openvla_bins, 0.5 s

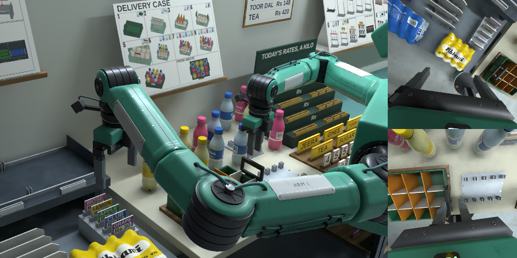R 191 63 1615, -7 90 43, 66 -28 69, 30. L -172 94 1144, -7 90 43, 46 -36 81, 110. Base. Camera 901, 7 -90 -43

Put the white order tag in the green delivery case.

136 99 163 132 65 98 69 128 128 128 128 128 128 255 128 128 128
